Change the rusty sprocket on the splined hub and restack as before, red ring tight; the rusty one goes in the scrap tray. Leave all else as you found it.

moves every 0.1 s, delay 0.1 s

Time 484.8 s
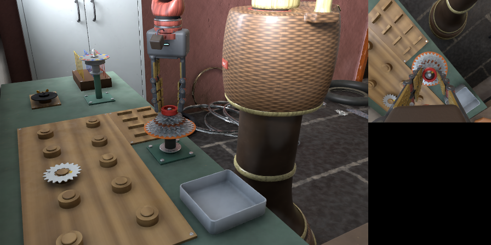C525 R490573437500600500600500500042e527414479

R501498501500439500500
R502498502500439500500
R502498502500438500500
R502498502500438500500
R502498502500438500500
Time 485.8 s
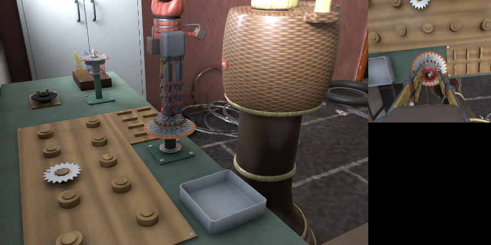C525 R489573436499600499442500582042e527414479

R503498505501438500500
R502498505501438500500
R502498505502438500500
R502498505502438500500
R501498505501438500500
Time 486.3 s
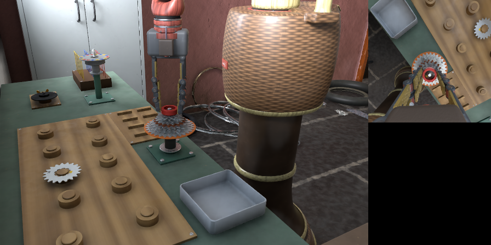C525 R490573436500600499401500486042e527414479

R501498505501439500500
R500498505501439501500
R500498505501438501500
R500498504501438501500
R499498504501438501500
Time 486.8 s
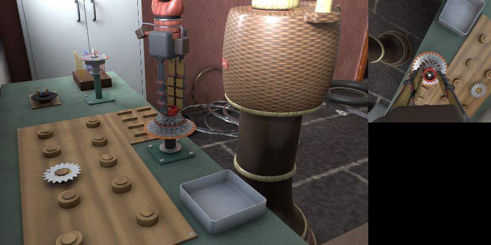C525 R490572436501600499457500410042e527414479

R499498504501438501500
R499498503500442501500
R499498503500462501500
hold
hold
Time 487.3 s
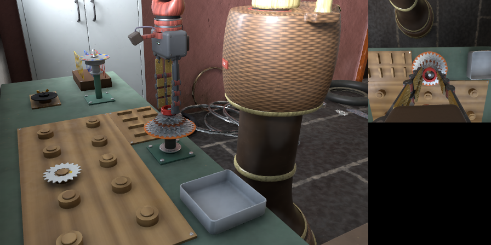C525 R490572437501600500552500414042e527414479

hold
R499498502500500501512
hold
hold
hold
hold
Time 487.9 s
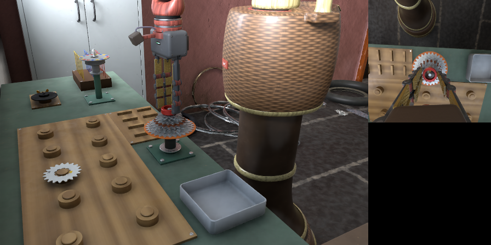C525 R490572437500600500552500415050e527414479

hold
R502498501500514500500
R502498501500537500500
R501499502500555500500
R501499502500561500500
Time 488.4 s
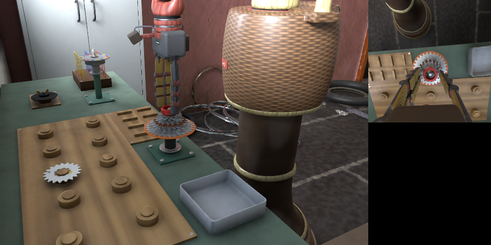C525 R490572437500600500521500402054e527414479

R500498501500562500500
R500498501500562500500
R501498501500562501500
R501498501500562501500
R501498501500561500500
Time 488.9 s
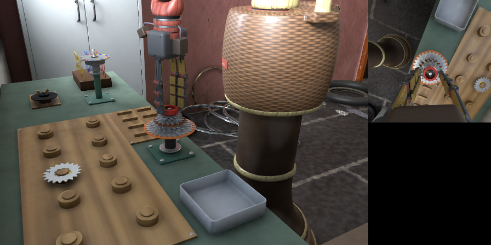C525 R490573437500600500430500428054e527414479

R501498501500561500500
R501499502500562500500
R501498501500562500500
R501498501500562500500
R501498501500562501500
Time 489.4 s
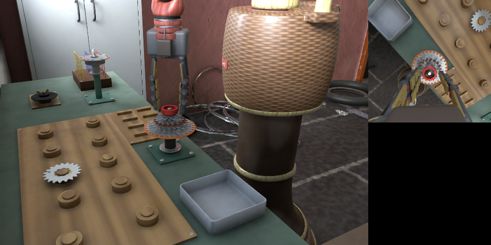C525 R490572437500600500408500539054e527414479

R501498501500549501478
R501498501499525500500
R500498501499507500500
hold
hold
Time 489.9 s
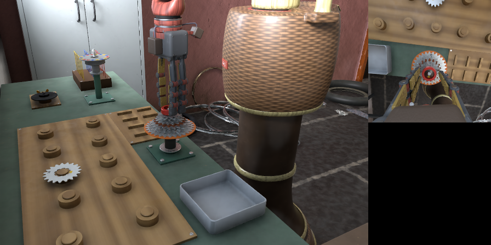C525 R490572437500600500443500582052e527414479

hold
R501498502
hold
hold
hold
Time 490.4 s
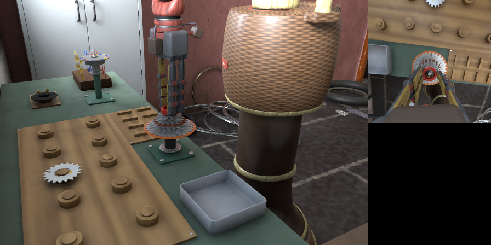C525 R490572436500600500442500582042e527414479

R501498503500487500500
R501498503501464500500
R501498503501445500500
R501498503500438500500
R501498503500438500500
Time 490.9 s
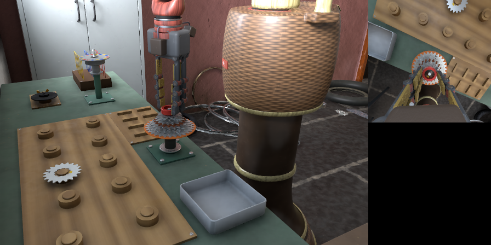C525 R490572436500600500414500551042e527414479

R501498503501438500500
R501498503501437500500
R501498503501437500500
R501498503501437500500
R502498503501437500500
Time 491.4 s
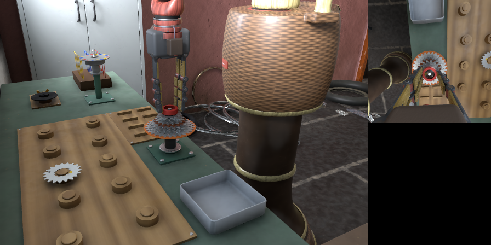C525 R490572436500600500422500438042e527414479

R502498503500437500500
R502498503500437500500
R502498503501437500500
R502498503501437500500
R502498503500450500500
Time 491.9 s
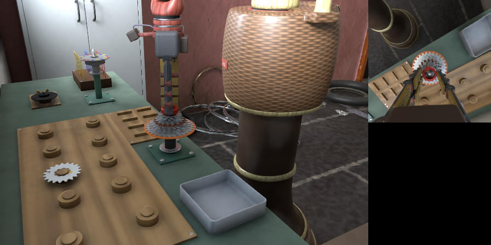C525 R490572436500600500520500402042e527414479

R502496503500474500500
R501495504
hold
R501497501
hold
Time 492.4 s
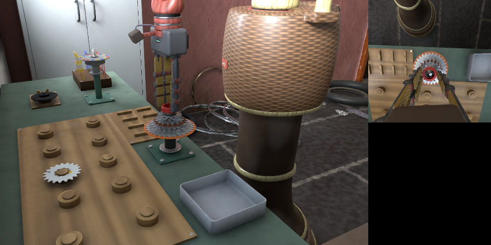C525 R490571437500600500551500414042e527413480

R501499500500499500500
hold
hold
R501491501
R502485500500503500500
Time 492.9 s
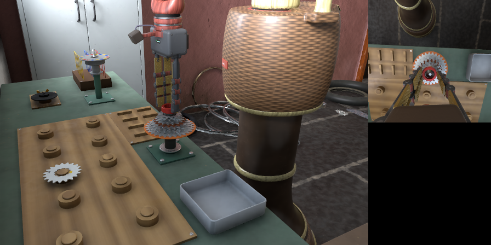C525 R490571437500600500552500415042e527413480

R506482491500517500500
R511486482500532500500
R514491473500544501500
R515496470500550500500
R516499469500553500500
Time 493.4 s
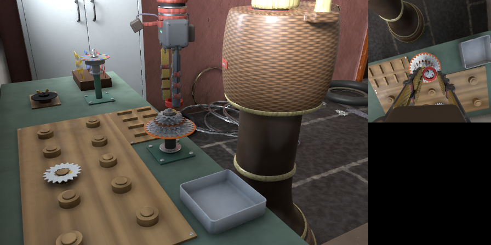C525 R494565428500600501506501400042e533411476

R516499469499554500500
R516501470499554500500
R516505471499552500500
R514520475499544500500
R511535481499533500500
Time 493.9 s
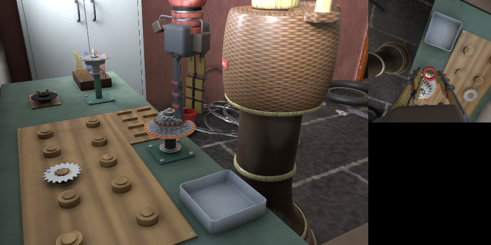C525 R502568412500600501424501435042e536417467

R506544491499519500500
R502545497499508500500
R501544502
R501542503
R501534502499500501500
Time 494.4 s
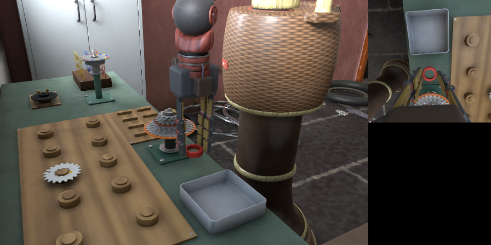C525 R504591408501600501410501455042e533435458

R501526501
R501517501
R501511502
R500504502
Re495505492
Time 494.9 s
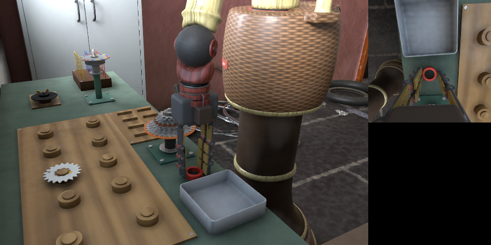C525 R504602408500600500410500456042e532442456

hold
hold
R501500501500500500512
hold
hold
hold
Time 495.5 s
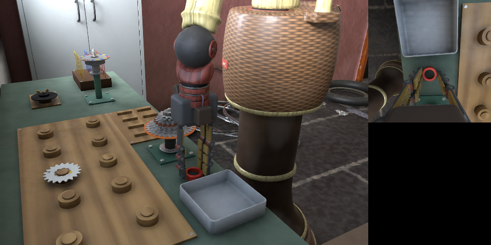C525 R504602408500600500410500456043e531442455

hold
hold
R501495502
R501490502
R500482501
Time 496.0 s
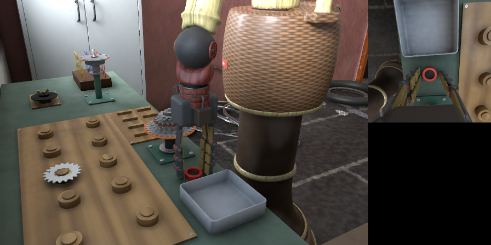C525 R504601408500600500410500456054e532441455

R500467501
R501453501
R501443502500501500500
R500441505500505500527
R494445514501518500500
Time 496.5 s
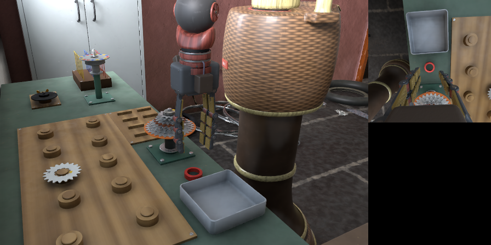C525 R504579409499600499409499458054e535423462

R488453525501533500500
R483471535501546499500
R481487541500553499500
R481497543500555500500
R481498540501553500500
